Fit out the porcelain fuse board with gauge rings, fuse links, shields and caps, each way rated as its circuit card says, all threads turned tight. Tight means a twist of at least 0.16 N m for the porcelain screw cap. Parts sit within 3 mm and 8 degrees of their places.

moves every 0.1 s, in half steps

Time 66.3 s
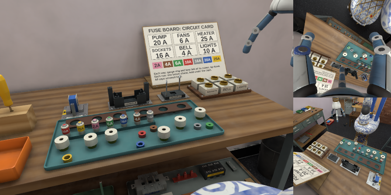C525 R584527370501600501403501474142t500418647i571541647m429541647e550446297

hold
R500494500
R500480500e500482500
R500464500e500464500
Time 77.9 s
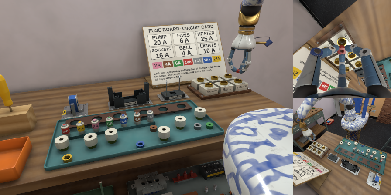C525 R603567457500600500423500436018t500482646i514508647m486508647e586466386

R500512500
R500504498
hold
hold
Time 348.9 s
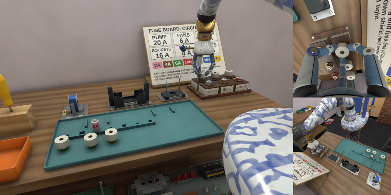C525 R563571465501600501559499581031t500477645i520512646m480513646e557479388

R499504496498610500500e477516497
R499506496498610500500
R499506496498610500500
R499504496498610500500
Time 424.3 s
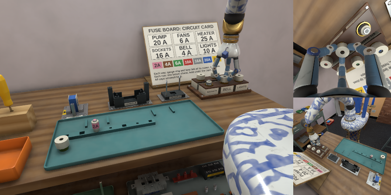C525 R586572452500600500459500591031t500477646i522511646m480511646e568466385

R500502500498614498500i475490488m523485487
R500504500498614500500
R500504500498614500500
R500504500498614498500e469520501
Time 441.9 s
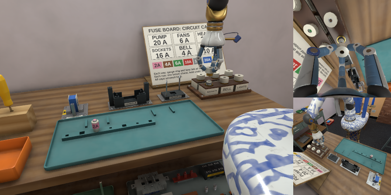C525 R567560447500600500440500420031t500476646i520512646m479511646e570455377

R502514502
R500510500
hold
hold
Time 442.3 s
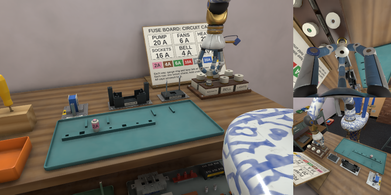C525 R568563448500600500444500417031t500476646i520512646m479511646e570456378

hold
hold
hold
R498512500
R498526500
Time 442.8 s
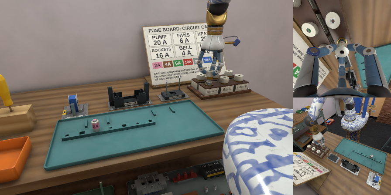C525 R568564448500600500444500417031t500476646i520512646m479511646e570457378

R498532500
R500530500
R500524500
R500518500
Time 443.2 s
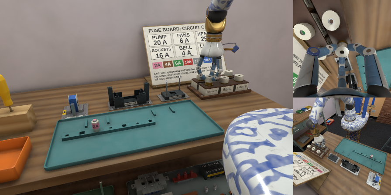C525 R568570448500600500444500417031t500476646i520512646m479511646e570460380

Ri479487488m522486487
hold
hold
R500502500500542500500
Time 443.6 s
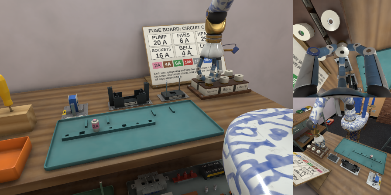C525 R568571448500600500442500419031t500477646i521512646m480512646e570460381

R500502500500584500500e471504498
R500502500500604500500
R500502500498606500500
R500502500498606500500
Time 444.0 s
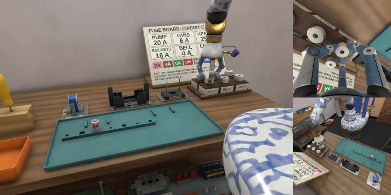C525 R568571448500600500402500479031t500477646i521511646m480512646e564461380

R500502498498606500500e467512497
R498502498498606500500
R498504498498606500500
R500504498498606500500
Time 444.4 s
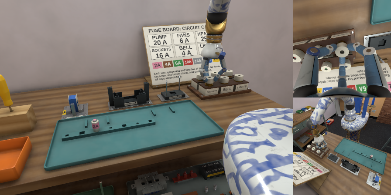C525 R568571448500600501415500553031t500477646i521511646m480512646e558463379

R500504498498606498500t500518492i477488487m521484487
R498504498498606498500e465518498
R500504498498606500500
R500504498498606500500
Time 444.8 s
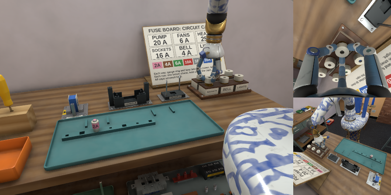C525 R568571448500600500476500597031t500477646i521511646m480512646e552466379

R500504498498606500500
R500504498498606498500e469524497
R500506498498606498500
R498506498498606498500
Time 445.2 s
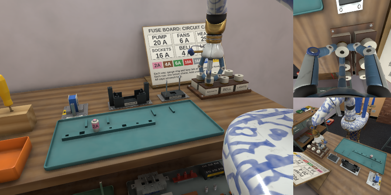C525 R568571448501600500549500587031t500477646i521511646m480512646e546470378

R500506498498608500500
R500506498498608500500e475522497
R500506498498606498500
R500506498498606498500
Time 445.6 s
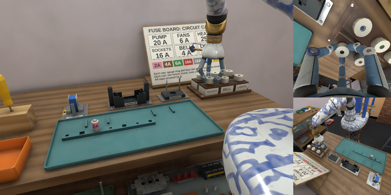C525 R568571448500600500596500528031t500477646i521511645m480512646e542474378

R500506498498606498500
R500506498498606498500e477526499
R500506498498606498500t500514494i482491491m516487491
R500506498498606498500t500505499i494497498m506496498
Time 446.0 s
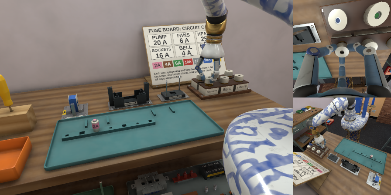C525 R568571448500600500589500454031t500476646i521511645m480512646e538478378

R499506496498598498500t500499500i501500500m500501500e484524500
R500506498498564500500t500499500i501501500m499501500
Rt500498500i501501500m498500500
R502504498500504500500t500498500i501501500m497500500
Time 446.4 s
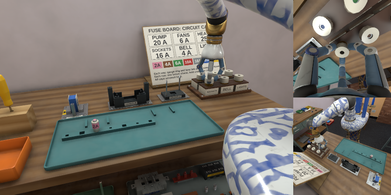C525 R568571448500600500565500424036t500474646i523512646m478513646e536481378

R500502498t500497500i502502500m497501500
hold
R500500500500492500500m498501500
R500500500500454500500t500499500i501501500m498501500
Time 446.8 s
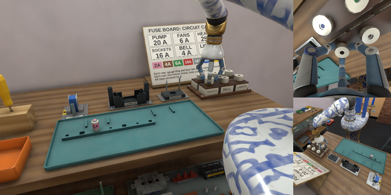C525 R568571448500600500569500428041t500471646i525514646m476514646e536481377

R500498500500414502500t500499500i501501500m498501500
R500498500502392502500e515482503
R500498500502386502500t500499500
R500500500502386500500
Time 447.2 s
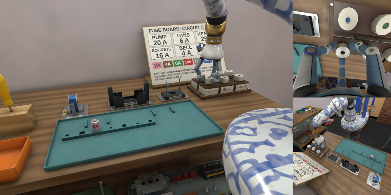C525 R567571448500600500600500496044t500470646i526514646m474515646e539477378

R500498502502386502500i501501500
R500498500502386502500e519480502
R500498500500388502500
R500500500500388502500
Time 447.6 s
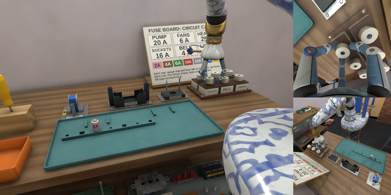C525 R567571448500600500571500570045t500470646i526515646m474515646e543473378

R500498500502386502500
R500498500502388502500e523480501
R500498500502388500500
R500498500502388500500
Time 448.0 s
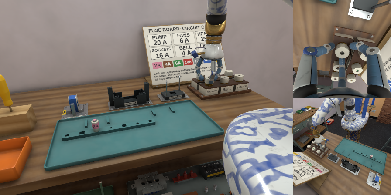C525 R567571448500600500507500600045t500470646i527515646m474515646e548468379

R500498500500388502500
R500498500500388502500e528486504
R500498502502386502500
R500498500502386500500
